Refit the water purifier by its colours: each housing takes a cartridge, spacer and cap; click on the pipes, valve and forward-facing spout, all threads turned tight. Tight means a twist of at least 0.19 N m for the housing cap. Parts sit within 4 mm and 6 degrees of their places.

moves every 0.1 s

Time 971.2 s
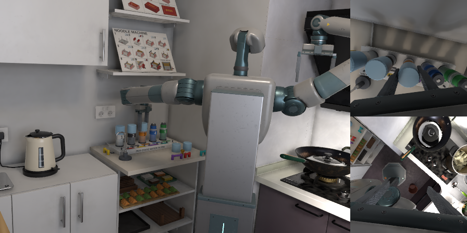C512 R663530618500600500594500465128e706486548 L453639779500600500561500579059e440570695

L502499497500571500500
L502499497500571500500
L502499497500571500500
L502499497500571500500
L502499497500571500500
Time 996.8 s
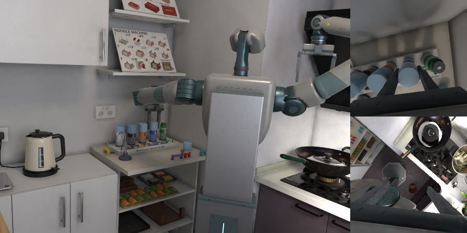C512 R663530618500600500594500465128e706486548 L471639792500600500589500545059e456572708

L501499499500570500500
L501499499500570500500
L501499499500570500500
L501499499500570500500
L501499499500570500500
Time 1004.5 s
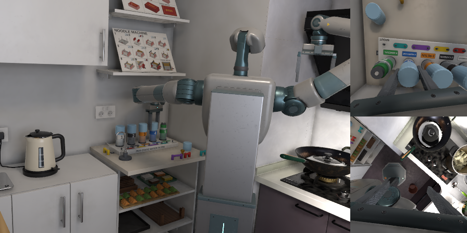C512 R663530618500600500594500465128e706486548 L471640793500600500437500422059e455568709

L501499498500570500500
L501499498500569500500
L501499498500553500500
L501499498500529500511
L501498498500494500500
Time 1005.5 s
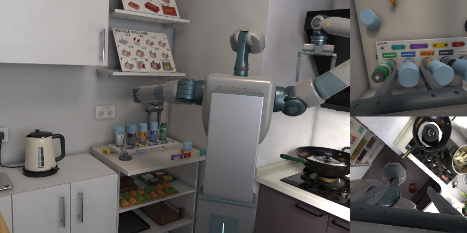C512 R663530618500600500594500465128e706486548 L471640793500600500435500424070e455568709

L500499498500433500500
L501499498500434500500
L501499499500434500500
L500499499500433500500
L500499499500433500500
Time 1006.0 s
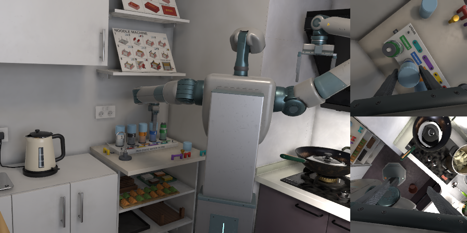C512 R663530618500600500594500465128e706486548 L471640792500600500531500405070e456569709

L500498499500433500500
L501498499501434500500
L501499499501434500500
L500499498500450500500
L500499498500472500486
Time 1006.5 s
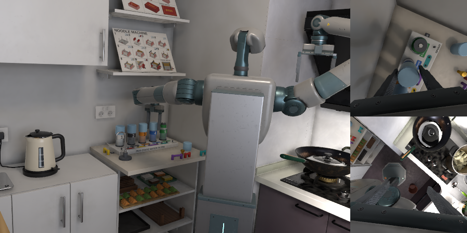C512 R663530618500600500594500465128e706486548 L471640792500600500594500467070e456571708

L500499499500507500500
L501499499500537500500
L501499499500558500500
L501499499500567500500
L501499499500569500500
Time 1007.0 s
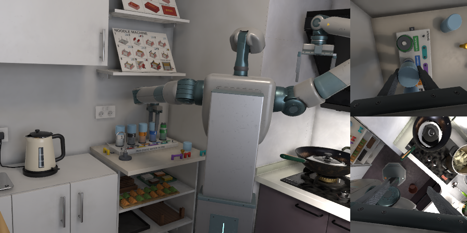C512 R663530618500600500594500465128e706486548 L471640792500600500555500417059e456570709

L501499499500569500500
L501499499500569500500
L501499499500569500500
L501499499500569500500
L501499499500568500500
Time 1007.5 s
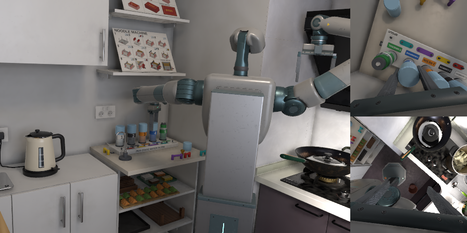C512 R663530618500600500594500465128e706486548 L471641793500600500455500411059e455569709

L501499498500568500500
L501499498500568500500
L501499498500553500500
L501499498500531500500
hold
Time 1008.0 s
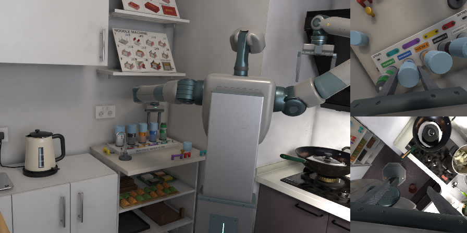C512 R663530618500600500594500465128e706486548 L471641792500600500406500465060e455568709

L501499499
L501499499500502500500
L501499499500502500512
L501498499500501500500
L500497499500500500500
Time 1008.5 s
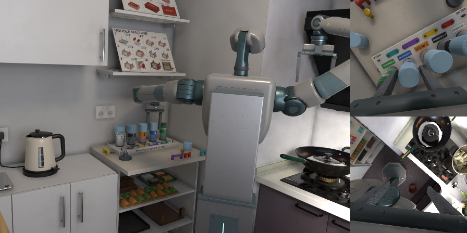C512 R663530618500600500594500465128e706486548 L471641792500600500406500467072e455568709

L499486499
L499473498500499500500
L503461494500493500500
L509457489500483500500
L518466483500470500500
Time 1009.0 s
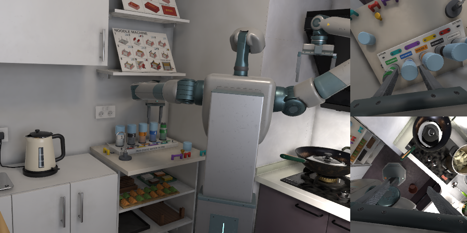C512 R663530618500600500594500465128e706486548 L473628791500600500410500455072e453563708

L525482477500458500500
L529496475500451500506
L531505475500447499500
L532510477500446499500
L534515479499445499500
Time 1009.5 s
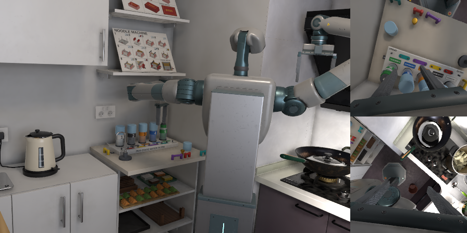C512 R663530618500600500594500465128e706486549 L485628780500600501466501406078e448564704

L536517481499445499500
L536518484500443499500e506511503
L535519487500442500500e508511504
L533519489500440500500
L531519492500439499500
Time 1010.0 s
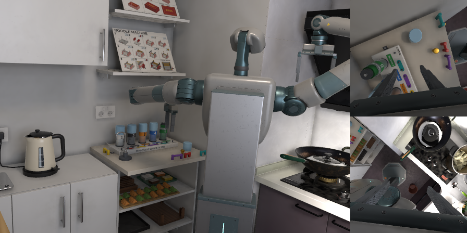C512 R663530618500600500594500465128e706485548 L500636774500600500551500414078e451570705

L531518494500439499500
L530516497500439499500
L534517499500439500500
L538517502500438500500
L544519504500440500500
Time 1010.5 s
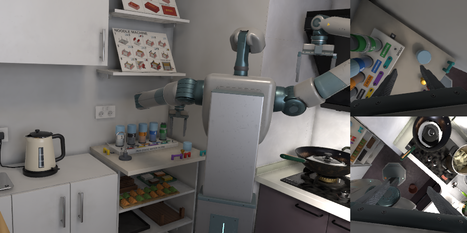C512 R663530618500600500594500465128e706485548 L515644774500600500599500490078e459577709

L548519507500442500500
L545518507500452500500
L537515506501463500500
L523508503501478500500
L510503501501489500500
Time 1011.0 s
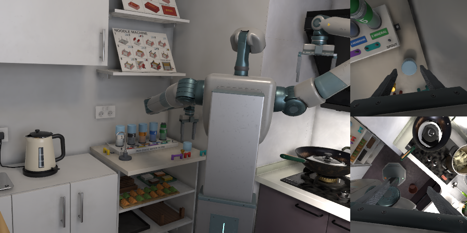C512 R664530618500600500594500465128e706486548 L532651777500600500588500548078e472584715

hold
hold
hold
L500499499
hold
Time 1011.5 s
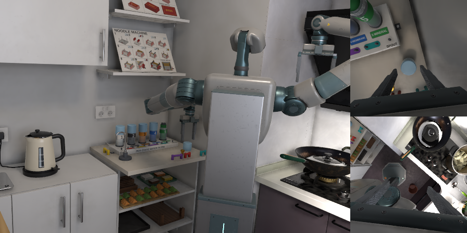C512 R663530618500600500594500465128e706486548 L532651777500600500587500549078e473585715

L500505499
L499519499
L499533500
L499539499
L500536500
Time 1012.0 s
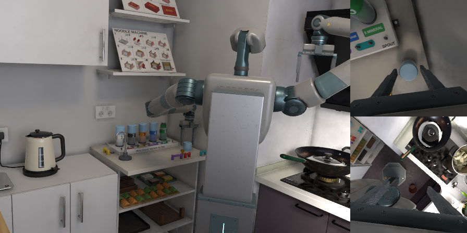C512 R663530618500600500594500465128e706486548 L532662777500600500587500549078e475589714

L500526499
L500515499
L500506499
L499502499500500500466
hold
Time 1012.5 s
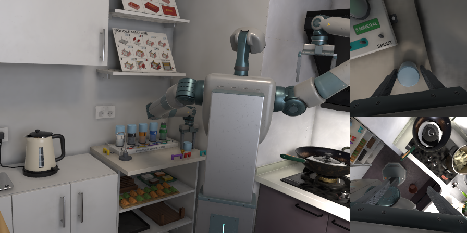C512 R663530618500600500594500465128e706486548 L532668777500600500587500549078e476592713

hold
hold
L499494500500497500500
L496482502500490500500
L492467505500479500500
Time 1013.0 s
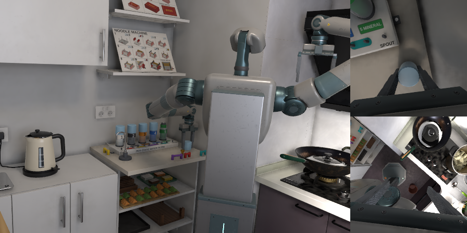C512 R663530618500600500594500465128e706486548 L531665777500600500583500555059e476591713

L485453510500463500500
L478445515500451500500
L472440520500443500500
L467441524500441500500
L461443527500440500500
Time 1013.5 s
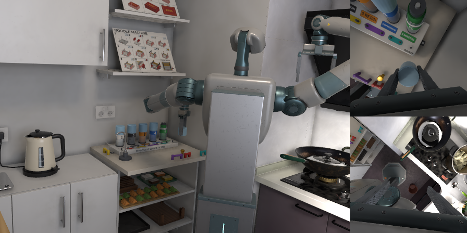C512 R663530618500600500594500465128e706486548 L520641786500600500521500598059e472582715

L456449530500440500500
L449459531500440500500
L446471532500441501500
L444483531500443501500
L448493529500448501500
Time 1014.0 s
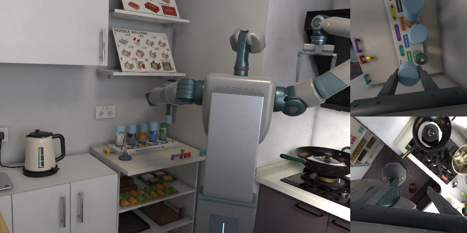C512 R663530618500600500594500465128e706486548 L498627800501600499436502577059e474572719

L458499523501458501500
L470502515501471501500
L484501508501484502500
hold
hold
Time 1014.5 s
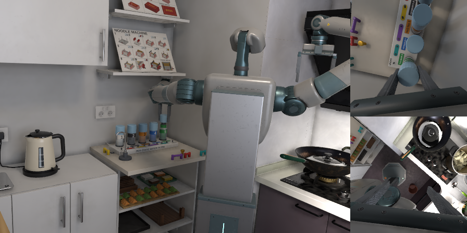C512 R663530618500600500594500465128e706486548 L488627806500600499414500550059e478568722

hold
hold
L500503499
L501508498
L501518498
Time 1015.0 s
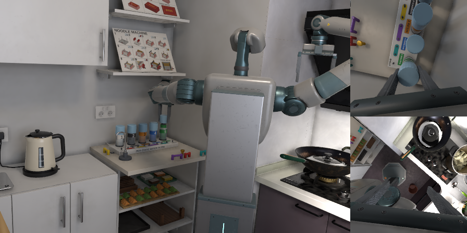C512 R663530618500600500594500465128e706486548 L488629806500600500414500550059e478569722

L501525498
L500526499
L500521499501500500500
L500512499
L499505498501504500500
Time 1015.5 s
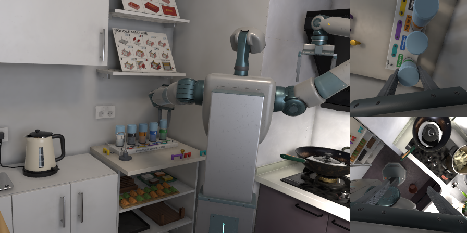C512 R663530618500600500594500465128e706486548 L488637806499600500414499551059e479573721

L499505498500524499500
L499505498500546499500
L499505499500562499500
L499506499500569500500
L499505499500571500500
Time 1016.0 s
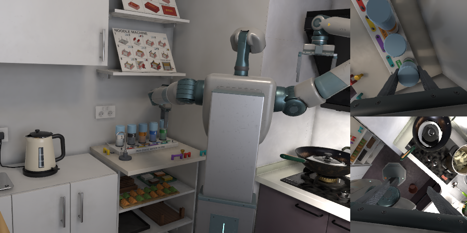C512 R663530618500600500594500465128e706485549 L488638806499600501472499596059e478572721

L500505499499571500500
L501502498500570500500
L500502498500570500500
L501502499500570500500
L501502499500570500500
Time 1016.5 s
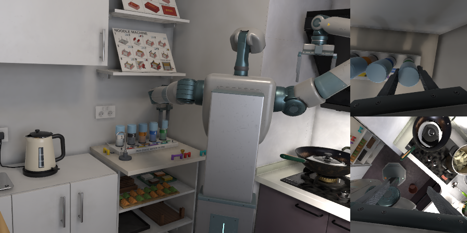C512 R663530618500600500594500465128e706486548 L488638806500600500570500571059e478570721

L501502499500571500500
L501502499500571500500
L501502499500571500500
L501501499500570500500
L501501499500570500500
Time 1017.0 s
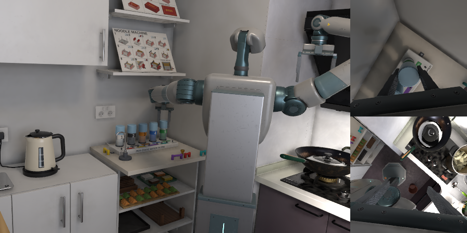C512 R663530618500600500594500465128e706485549 L488638806500600500596500472059e478569722

L501501499500570500500
L501501499500571500500
L501501499500571500500
L501501499500571500500
L502501499500570500500
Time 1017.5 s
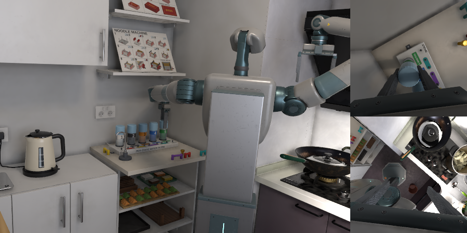C512 R663530618500600500594500465128e706485548 L488638806500600500522500402059e477567722

L502501499500570500500
L502501499500570500500
L502501498500571500500
L501501498500571500500
L501501498500569500500
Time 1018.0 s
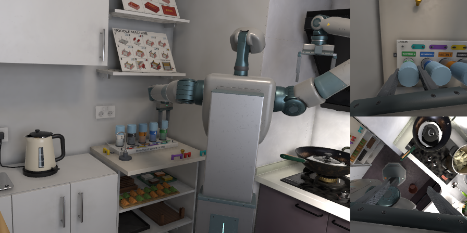C512 R663530618500600500594500465128e706486548 L488639806500600500425500434059e477566722

L501501498500551500500
L501501498500527500511
L501501498500491500500
L501500498500461500500
L501498499500440500500
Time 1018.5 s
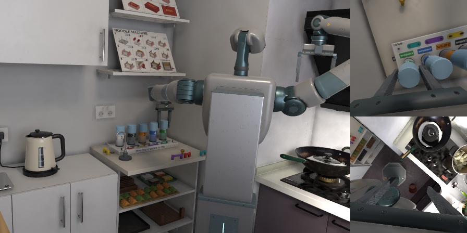C512 R663530618500600500594500465128e706486548 L488639806500600500422500438070e477566722

L500498499500433500500
L500499498500431500500
L500499498500431500500
L500499498500430500500e503506499
L500498499501430500500
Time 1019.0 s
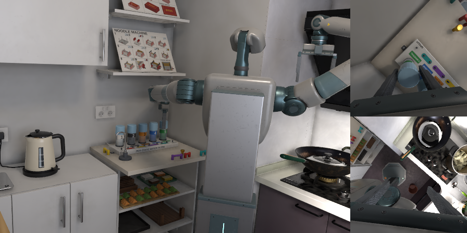C512 R663530618500600500594500465128e706486548 L488639806500600500516500401070e477567722

L500499499501431500500
L500499499500431500500
L500499499500431500500
L500499499500431500500
L500499498500431500500
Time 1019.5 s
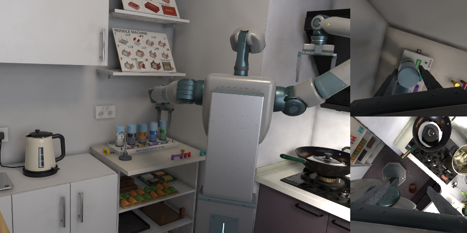C512 R663530618500600500594500465128e706486548 L488639806500600500594500465070e478569722

L500499498500430500500
L500498498500430500500
L500498499500430500500
L500499499501431500500
L500499499500431500500
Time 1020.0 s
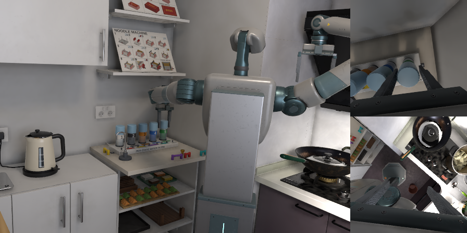C512 R663530618500600500594500465128e706486548 L488639806500600500582500557070e478570721

L500499499500431500500
L500499499500431500500
L500499498500431500500
L500499498500431500500
L500499498500430500500
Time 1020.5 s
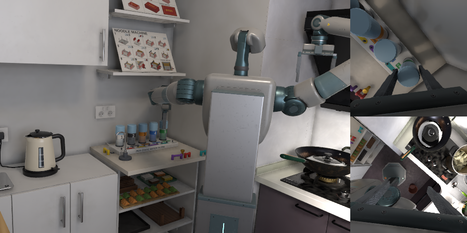C512 R663530618500600500594500465128e706486548 L488639806500600500491500600070e478571721

L500499498500430500500
L500499499500431500500
L500498499500432500500e507506501
L500499499500450500500
L501499498500473500500
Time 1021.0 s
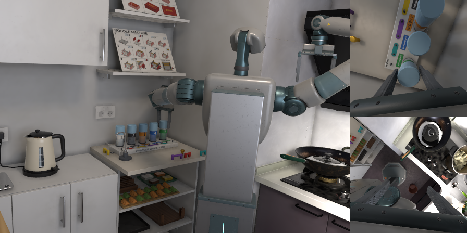C512 R663530618500600500594500465128e706486548 L488639806500600500409500542070e479573721

L500499498500491500500
hold
hold
hold
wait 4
L500499498500524500486
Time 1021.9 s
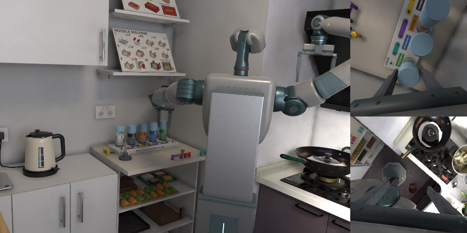C512 R663530618500600500594500465128e706486548 L488639806500600500408500538070e479573721

L500499498500547500500
L501499498500565500500
L500499498500569500500
L500499498500570500500
L500499498500570500500
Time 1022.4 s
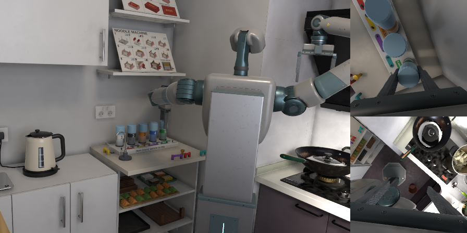C512 R663530618500600500594500465128e706486548 L488639806500600500470500595059e478572721

L500499498500570500500
L501499498500570500500
L501499498500570500500
L501499498500569500500
L500499498500569500500
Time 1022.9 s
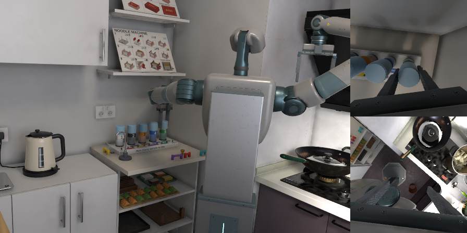C512 R663530618500600500594500465128e706486548 L488639806500600500569500572059e478570721

L500499498500570500500
L500499498500570500500
L500499498500570500500
L500499498501570500500
L500499498501570500500
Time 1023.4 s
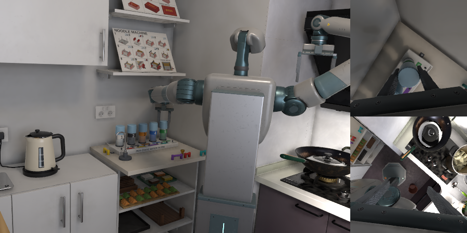C512 R663530618500600500594500465128e706486548 L488639806500600500597500474059e478569721

L500499498501570500500
L500499498501570500500
L500499498501570500500
L500499498501570500500
L500499498501570500500
